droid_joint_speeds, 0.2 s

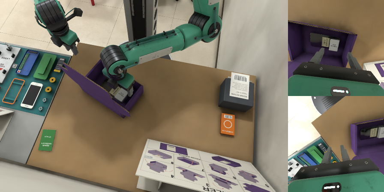R joints 8 23 -37 120 24 -110 65, 391 -144 147, 0 0 -100, 31 95 0, 30. L joints 20 17 -43 100 26 -102 27, 482 102 104, 1 0 -100, 31 95 1, 78. Torso joints 902. Base. Camera 790 302 876, -36 -12 -93, -28 96 -2

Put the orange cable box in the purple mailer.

[0.00, 0.00, 0.00, 0.00, 0.00, 0.00, 0.00, 0.73, -0.13, 0.35, 0.31, 0.25, 0.18, -0.02, -0.02, 0.29, 0.000, 0.000, 0.000, 0.00]
